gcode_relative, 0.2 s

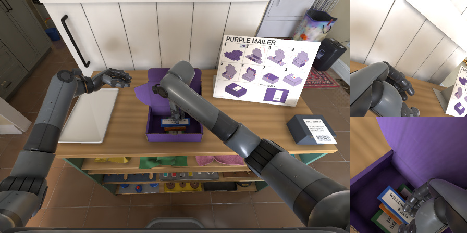R 530 -5 916, -53 -7 -84, 84 11 -54, 21, tips 17 28 123, 25 66 124, 6 66 124, -14 67 121. L 654 205 1015, -2 -94 -35, -100 1 4, 22, tips 17 -27 124, 25 -66 125, 6 -66 125, -14 -66 121. Base. Head 0 53. Camera 125 0 1465, 61 0 -80, 0 -100 0

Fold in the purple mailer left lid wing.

T1 G91 G1 X-0.3 Y0.0 Z-4.6 A0.0 B0.0 C0.0 S21.8
T2 G91 G1 X0.0 Y0.0 Z0.0 A0.0 B0.0 C0.0 S22.7
